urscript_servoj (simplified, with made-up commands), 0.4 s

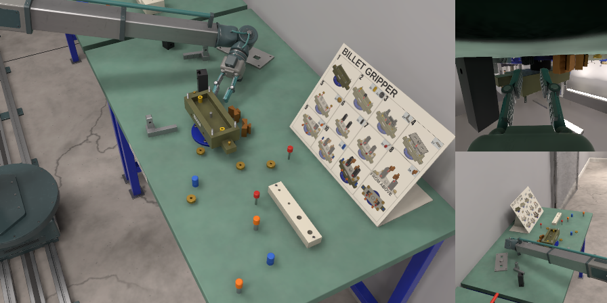R joints 21 78 255 277 -60 -112 -66, 793 -480 38, -72 -59 -37, 63 -77 0, 30. Torso joints 678. Base. Camera 265 -1537 1027, 32 61 -73, 89 -46 0
servoj([0.3649, 1.3625, 0.255, 0.277, -1.0497, -1.9527, -1.1557])
rq_move(174)
set_torso([0.678])
set_base([0.000, 0.000, 0.0000])

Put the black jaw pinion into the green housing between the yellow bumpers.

servoj([0.3668, 1.3592, 0.254, 0.276, -1.0467, -1.9476, -1.1524])
